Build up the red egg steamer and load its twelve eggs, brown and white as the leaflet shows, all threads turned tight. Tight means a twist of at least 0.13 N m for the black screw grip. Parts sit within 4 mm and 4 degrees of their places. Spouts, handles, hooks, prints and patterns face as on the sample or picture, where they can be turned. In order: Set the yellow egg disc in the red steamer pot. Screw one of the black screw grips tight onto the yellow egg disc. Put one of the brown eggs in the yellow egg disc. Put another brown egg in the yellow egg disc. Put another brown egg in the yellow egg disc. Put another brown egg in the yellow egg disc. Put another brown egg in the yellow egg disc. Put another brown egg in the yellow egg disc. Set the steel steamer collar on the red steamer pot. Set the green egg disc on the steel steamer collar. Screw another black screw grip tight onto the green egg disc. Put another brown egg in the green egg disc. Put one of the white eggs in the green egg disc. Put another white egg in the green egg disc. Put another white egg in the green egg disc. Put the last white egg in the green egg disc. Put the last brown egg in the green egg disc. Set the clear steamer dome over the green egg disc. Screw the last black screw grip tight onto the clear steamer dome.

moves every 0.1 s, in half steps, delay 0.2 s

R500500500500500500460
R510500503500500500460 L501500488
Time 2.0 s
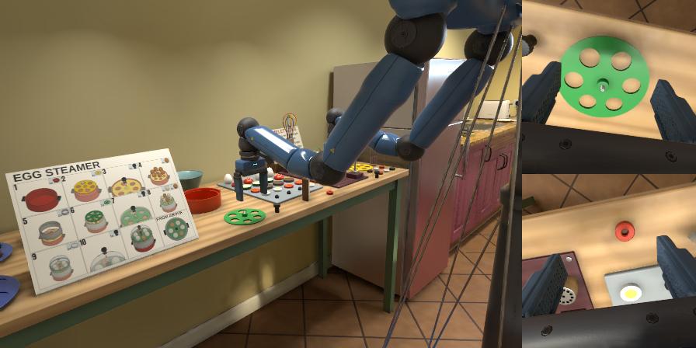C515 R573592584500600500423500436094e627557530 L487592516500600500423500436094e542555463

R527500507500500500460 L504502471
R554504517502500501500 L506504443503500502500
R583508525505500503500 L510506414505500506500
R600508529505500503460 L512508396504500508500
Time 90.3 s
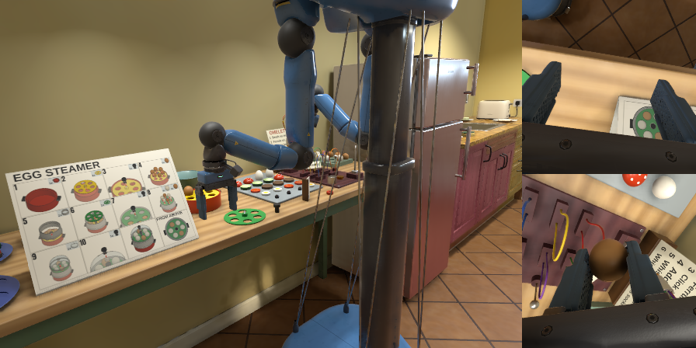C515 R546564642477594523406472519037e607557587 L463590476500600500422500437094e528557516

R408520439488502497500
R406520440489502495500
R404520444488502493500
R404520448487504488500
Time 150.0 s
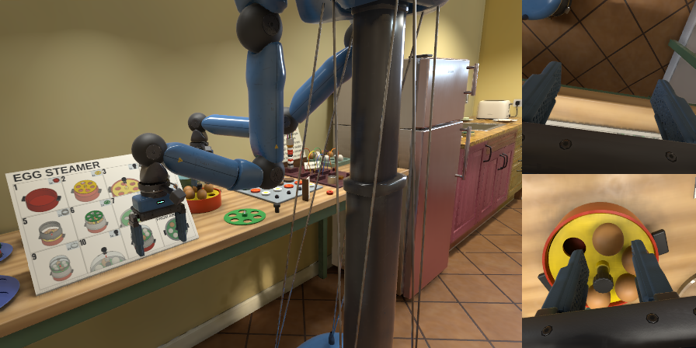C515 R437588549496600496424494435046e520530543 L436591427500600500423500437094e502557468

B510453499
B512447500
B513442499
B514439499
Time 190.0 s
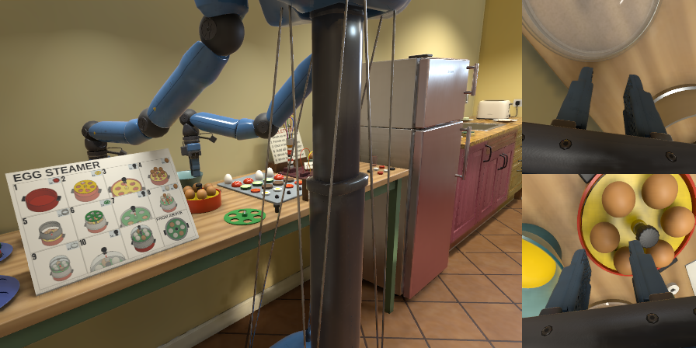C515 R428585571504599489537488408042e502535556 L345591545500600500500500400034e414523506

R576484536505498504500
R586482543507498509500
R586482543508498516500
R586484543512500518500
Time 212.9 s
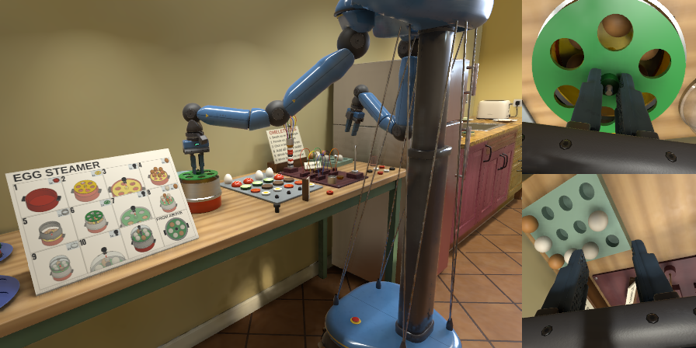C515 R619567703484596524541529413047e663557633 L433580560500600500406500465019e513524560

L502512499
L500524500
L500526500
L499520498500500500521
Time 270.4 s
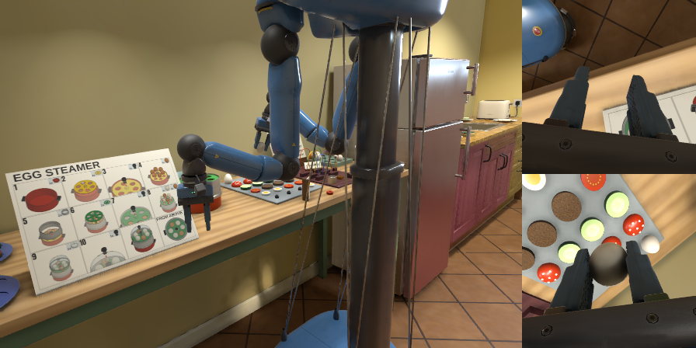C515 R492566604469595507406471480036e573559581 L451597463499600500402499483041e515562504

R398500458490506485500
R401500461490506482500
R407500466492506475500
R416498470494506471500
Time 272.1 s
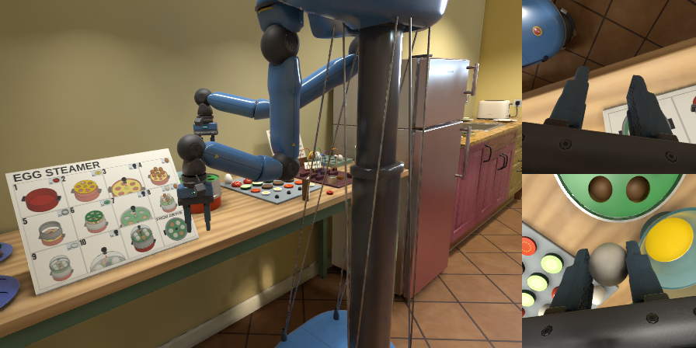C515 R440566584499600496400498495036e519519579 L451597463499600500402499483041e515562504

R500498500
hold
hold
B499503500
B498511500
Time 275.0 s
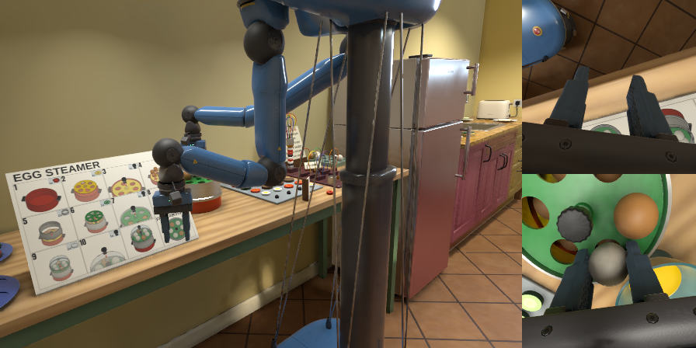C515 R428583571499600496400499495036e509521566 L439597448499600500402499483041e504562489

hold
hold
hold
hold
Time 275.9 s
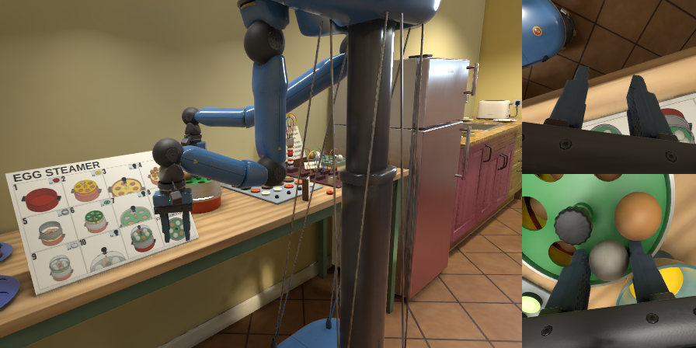C515 R428583571499600497400498495042e509521566 L439597449499600500402499483041e504562489

R501472502502500499504
R501486502502500499500
hold
hold
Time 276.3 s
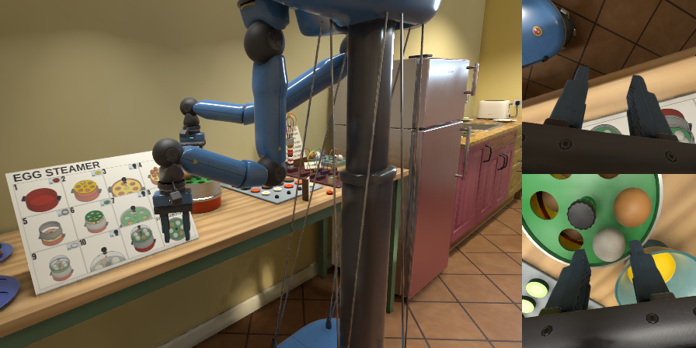C515 R428574571500600499400500495042e508520565 L439597448499600500402499483041e504562489

hold
hold
hold
hold
hold
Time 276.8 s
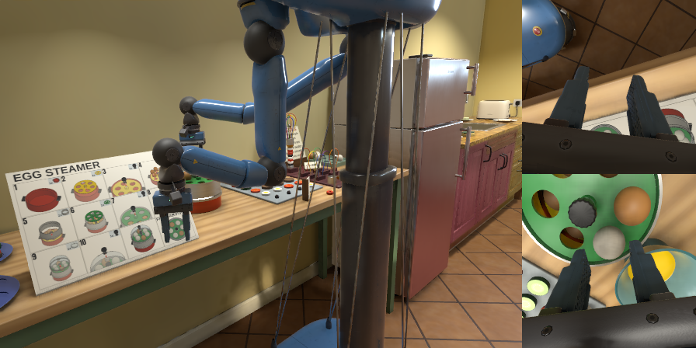C515 R428573571500600500400500495043e508520565 L439597448499600500402499483041e504562489

hold
B500497500
B501486500
B503470501
B504456501
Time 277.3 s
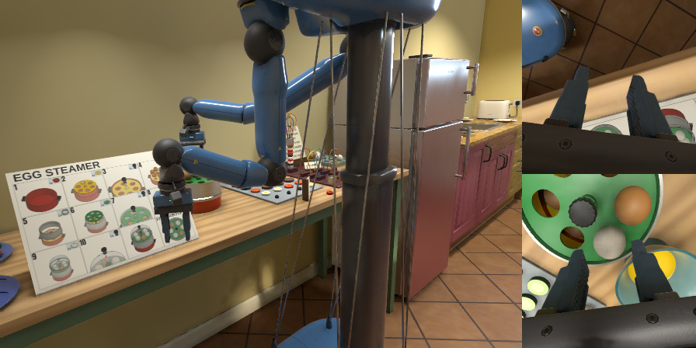C515 R429574571500600500400500495046e508520565 L440597449499600500402500483041e504562490

B504448500
B505446500
B505449500
B504457501
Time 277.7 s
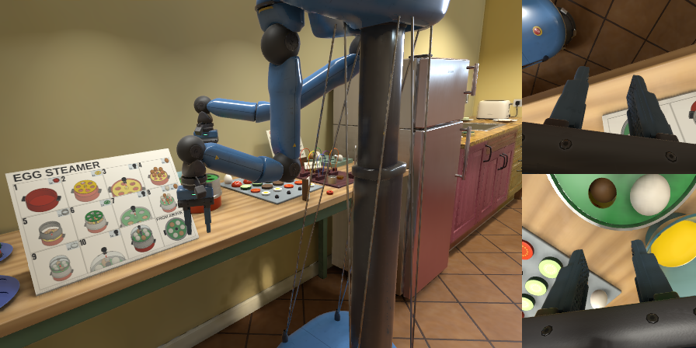C515 R443574586500600500400500495046e520520577 L454597463499600500402499482041e516562502

B502469501
B501484500
hold
hold
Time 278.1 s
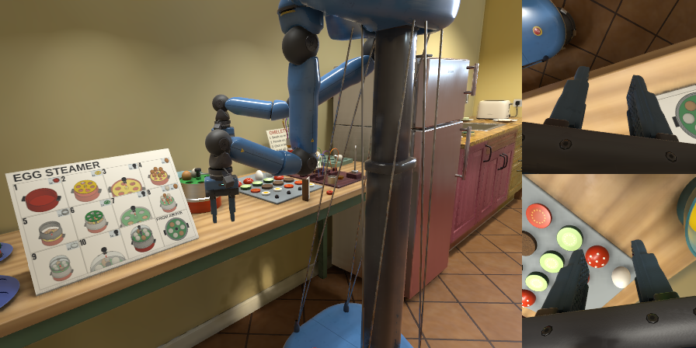C515 R456573599500600499400500495046e534520591 L467596476499600500402499482041e530562516

hold
hold
hold
hold
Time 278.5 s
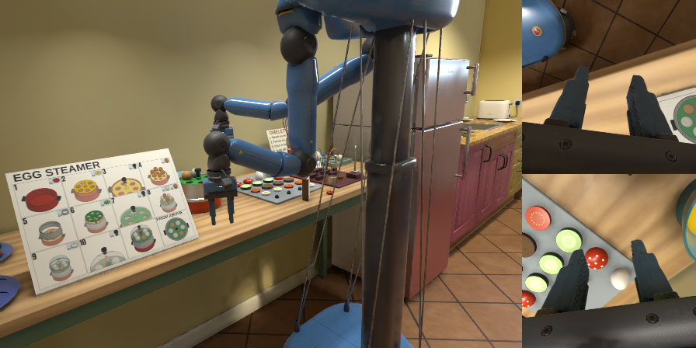C515 R455574597500600500400500495046e535520592 L466597475499600500402499482041e531562517

R519498507 B500500500
R538498510500498500500
R563500515500496500500
R585498522501494502500
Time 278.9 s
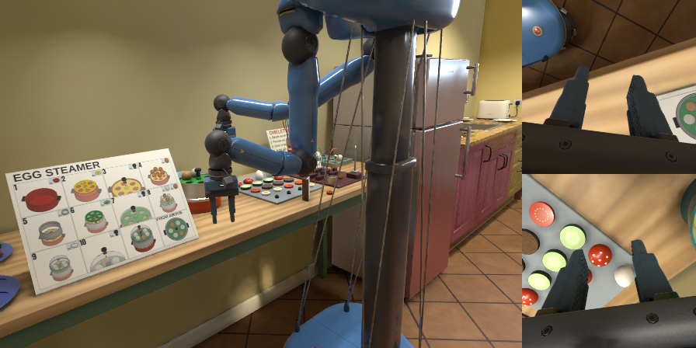C515 R458573599500600500400500495046e536522592 L467596476499600500402499482041e531562517

R597498530502494509500
R601498532503496516500
R601498529504496520500
R601498529505494522500
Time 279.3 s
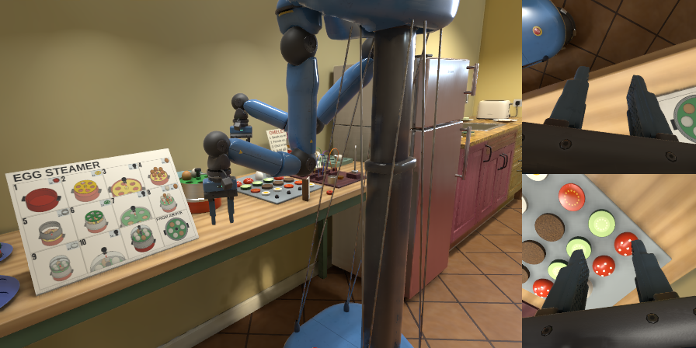C515 R476573604495600501401495491046e552539593 L466597475499600500402499482041e531562517

R598498532506494519500
R598498537507496515500
R597498546509496511500
R595498553508496506500
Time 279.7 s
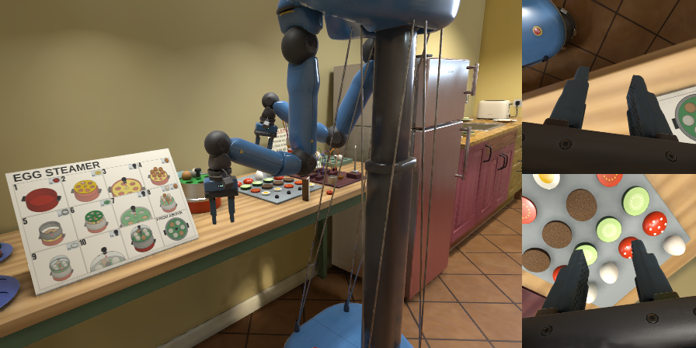C515 R499572611479598504403479486046e576555594 L466597475499600500402499482041e531562517

R592498558510496502500
R590498562511496501500
R590498565513496500500
R590498568511496498500
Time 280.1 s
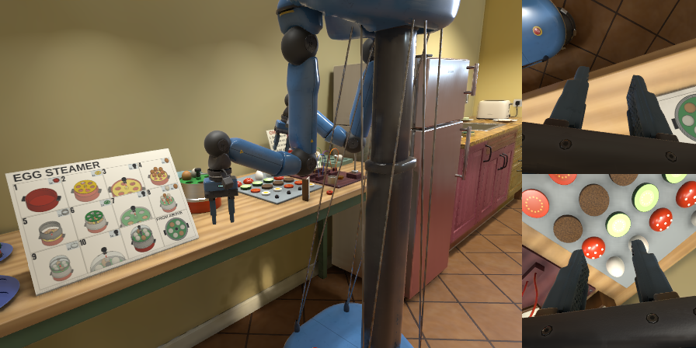C515 R517572621474596509405476482046e595560592 L466597475499600500402499482041e531562517

R585498572512496495500
R582498577512496492500
R576498585512496492500
R570498591512496490500
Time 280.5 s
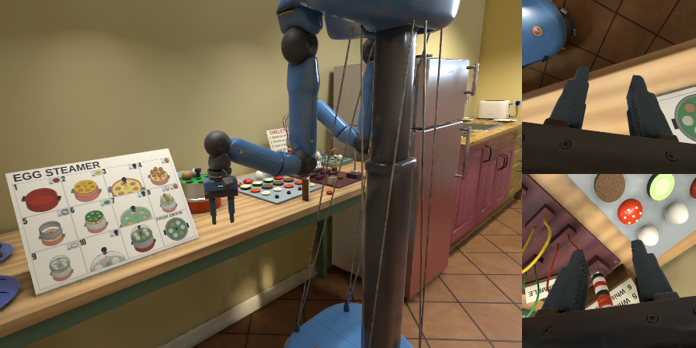C515 R539571638474595517405479476046e606562590 L466597475499600500402499482041e531562517

R565498594511498488500
R562498597509498489500
R558502598507496489500
R556506599502496487500
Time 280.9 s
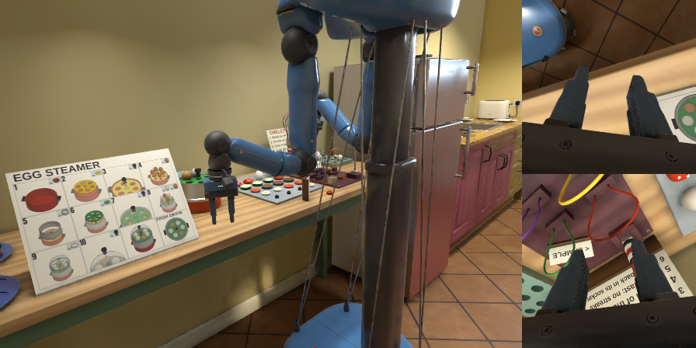C515 R555571657480595524405487472046e607562592 L466597475499600500402499482041e531562517

R549516600498496486500
R540526600493496485500
R532534599484496485500
R526538599480496486500
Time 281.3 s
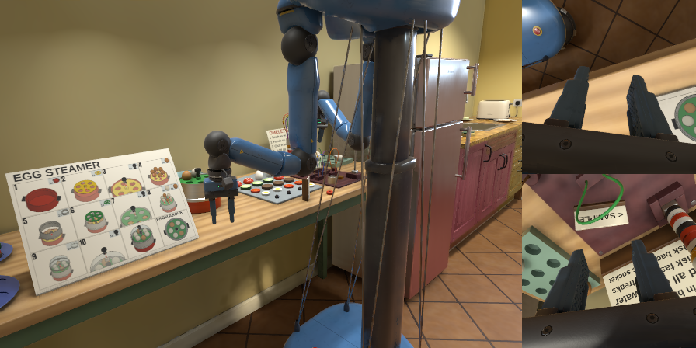C515 R566573679488597523405496469046e603560603 L466597475499600500402499482041e531562517

R524540598475494487500
R522542597474494488500
R522542597482494492500
R525542597495494497500
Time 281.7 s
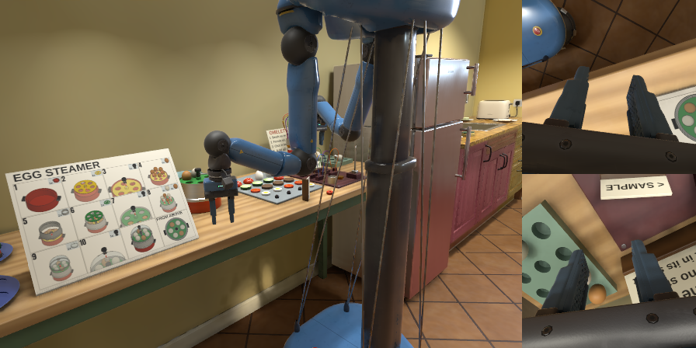C515 R572582700498600505406499465046e598553623 L466597475499600500402499482041e531562517

R525542597
R523542591503496500500
R516538568503494500500
R511530541
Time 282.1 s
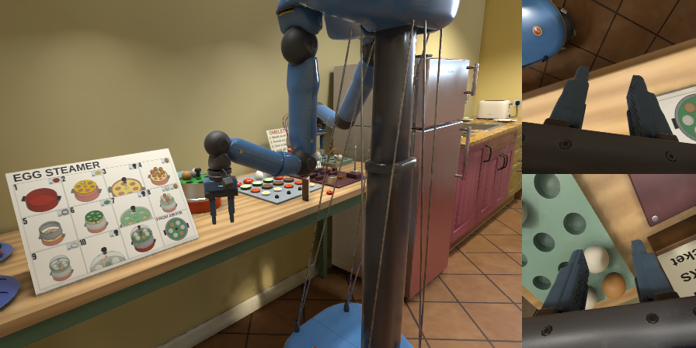C515 R577591718500600499407500462046e597542642 L466597476499600500402499482041e531562517

R504516520
hold
hold
hold
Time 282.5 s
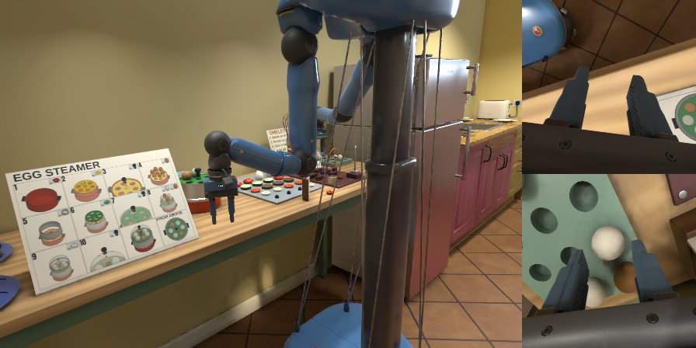C515 R579597729500600500408500460046e597534651 L466597476499600500402499482041e531562517

R502512499
R502524499
R500536497
R500540500500500500495
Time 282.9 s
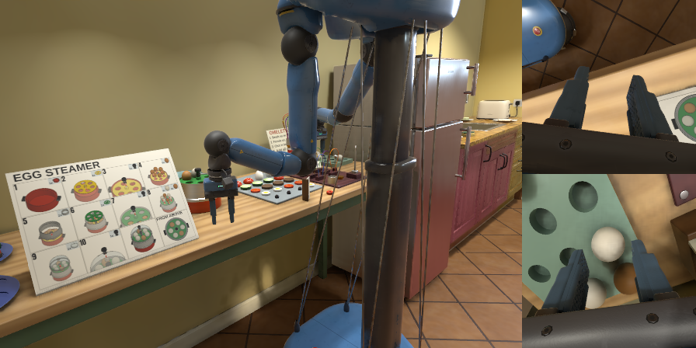C515 R579599728500600500408500460046e597534651 L466597475499600500402499482041e531562517

R500534500
R500522500
R500510500
hold
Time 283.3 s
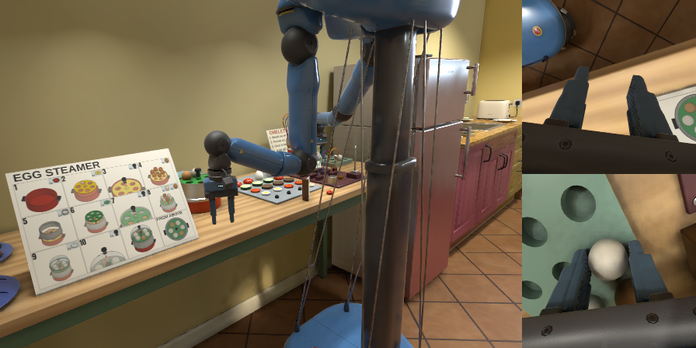C515 R579607728500600500408500460041e597533652 L466597476499600500402499482041e531562517

hold
R502500499500500500492
hold
hold
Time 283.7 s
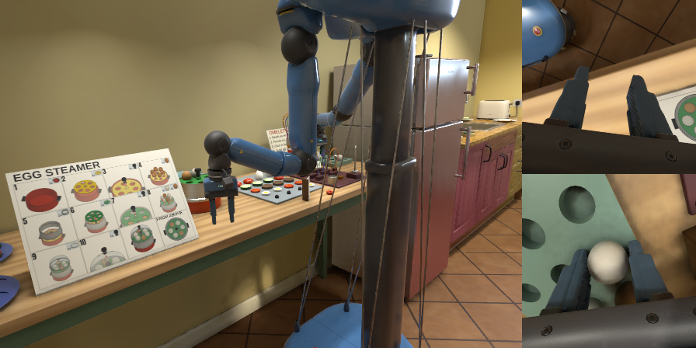C515 R579608728500600500408500460038e597532652 L466597475499600500402499482041e531562517

R500500500
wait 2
R500482500
R500460497
R497436481500504500500
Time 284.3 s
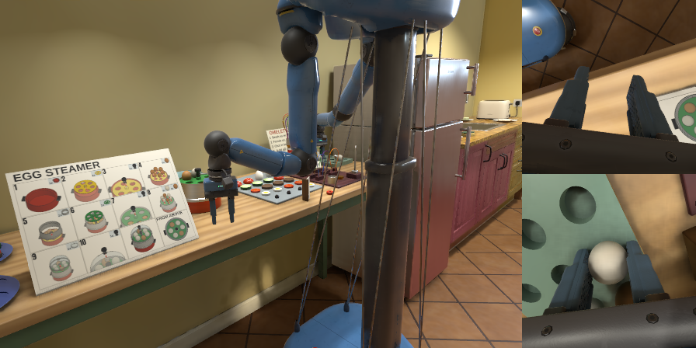C515 R579607728500600500408500460037e597532652 L466597475499600500402499482041e531562517

R492420460500508500500
R487422435497510500500
R482434415497510500500
R482444408504510502500
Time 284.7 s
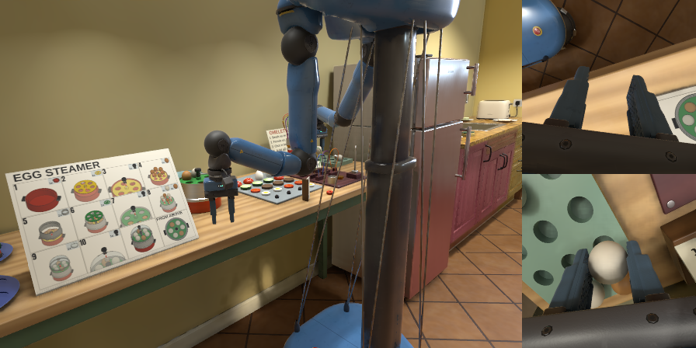C515 R578592722500600501407500463037e597538646 L466597476499600500402499482041e531562517

R480450406510510505500
R482454408519508510500
R482454408527508513500
R482452408526510515500
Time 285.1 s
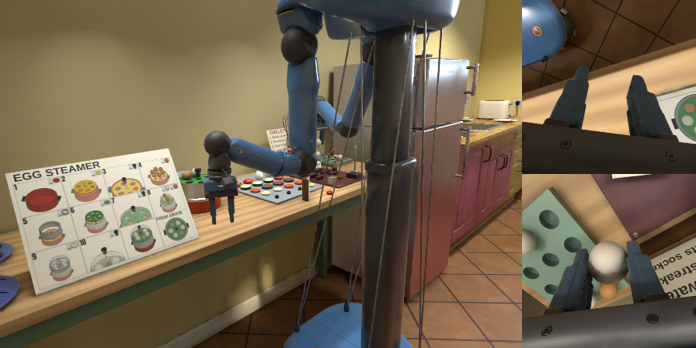C515 R574580702497600507404499471037e598550630 L466597476499600500402499482041e531562517

R480452406523510515500
R476456405519508516500
R471462404513506518500
R462474403506506519500
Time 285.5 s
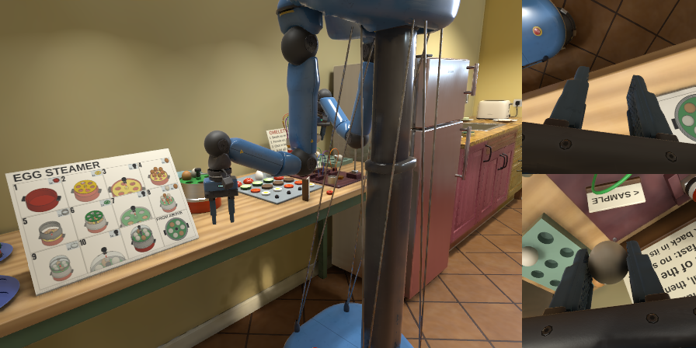C515 R570569681488596527403494477037e602559609 L466597475499600500402499482041e531562517

R455484401499508517500
R448492400493506516500
R444498401487506516500
R442502402485506516500
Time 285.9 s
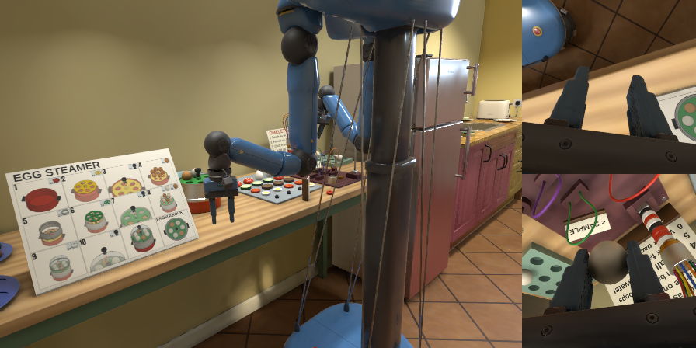C515 R561564660477592531403482482037e608562593 L466597475499600500402499482041e531562517

R440502402483504514500
R435500403482504513500
R430502409481506511500
R423502416482506510500
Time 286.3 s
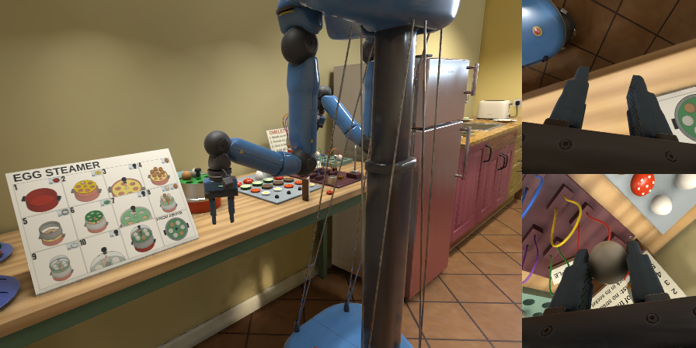C515 R548564638468592523405470488037e612562586 L466597475499600500402499482041e531562517

R415500420481506508500
R412500422481506506500
R412500425481506503500
R412500428483506502500
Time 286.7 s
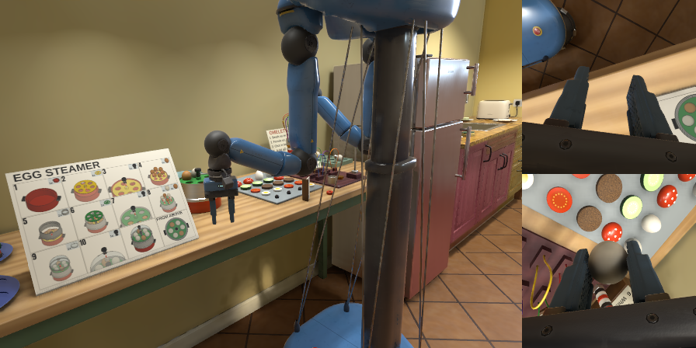C515 R531564619463592512407463497037e609562587 L466597475499600500402499482041e531562517

R410500429484506500500
R409500433485506497500
R405500439488508495500
R402500447489508491500
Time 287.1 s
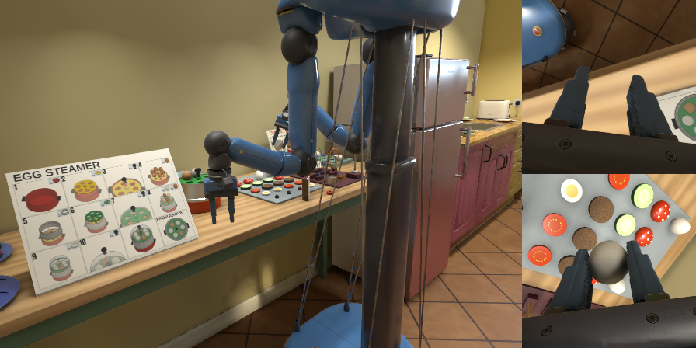C515 R512564604464593503407464506037e595561590 L466597475499600500402499482041e531562517

R400500451490508488500
R400500457491508484500
R400498460494508481500
R405498463496508477500
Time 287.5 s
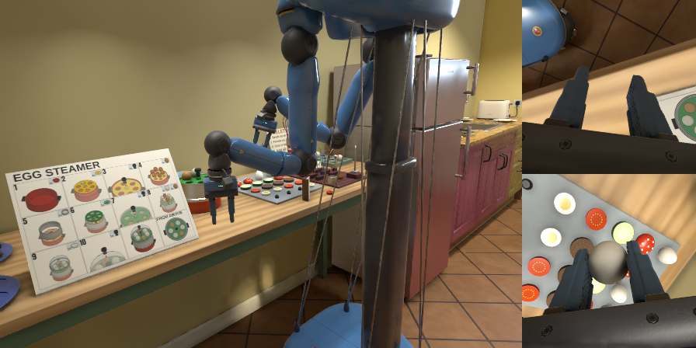C515 R491565592472596497405473515037e575555589 L466597475499600500402499482041e531562517

R412500465497508471500
R415498465498508476500
R411496463498508486500
R423498468499508493500
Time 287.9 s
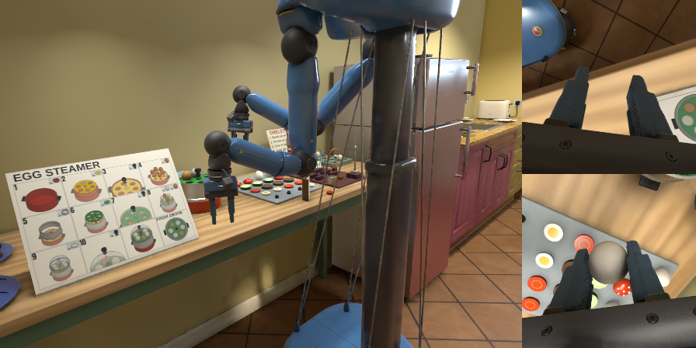C515 R473565585490599495403491520037e552540587 L466597475499600500402499482041e531562517

R446498477500506500500
R471498488
R489498496
hold
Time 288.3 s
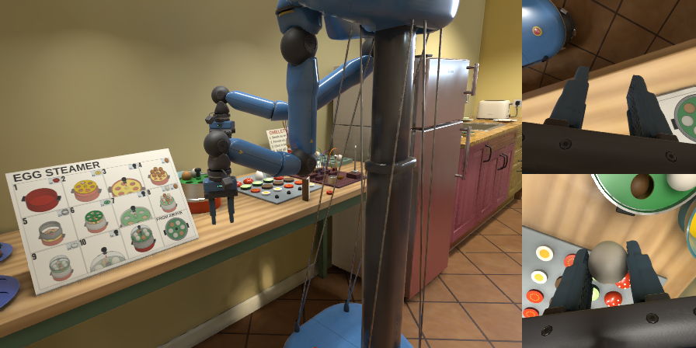C515 R456565578497600495403498526037e537523584 L466597475499600500402499482041e531562517

hold
hold
B500503500
B499510500
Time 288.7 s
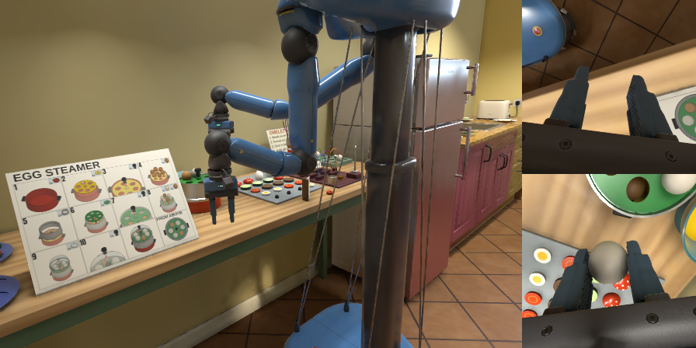C515 R455565578496600495403497526037e536522583 L466597476499600500402499482041e531562517

B499519500
B498527500
B497534499
B497539499
